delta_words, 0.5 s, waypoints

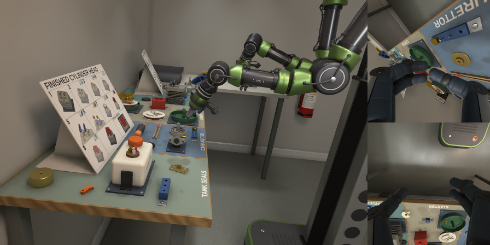R 333 250 1350, 0 100 0, 11 0 -99, 73, tips 0 -46 146, 12 45 147, -12 45 147. L 78 315 1010, -4 67 74, -65 54 -53, 1, tips 0 9 129, 12 -9 131, -12 -9 131. Base. Camera 426, 3 34 94, 100 -9 0

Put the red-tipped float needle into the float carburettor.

R right 0 open 1t500500500i500501500m500501500 L right 2 down 63 away 4 tipaway 1 close 1t500481487i500517492m500517492 B500500500
